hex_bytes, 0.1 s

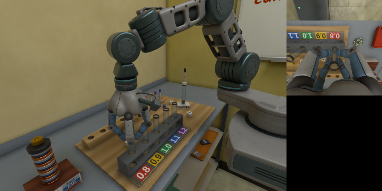R -55 276 375, -2 100 4, -100 -2 -8, 18, tips 0 -19 157, 20 0 157, 0 18 157, -17 0 157. Base. Camera 424, -2 36 93, 100 6 0

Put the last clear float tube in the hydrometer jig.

7F280D8238258227FFFB0800800800800800800800800800800800800800800800
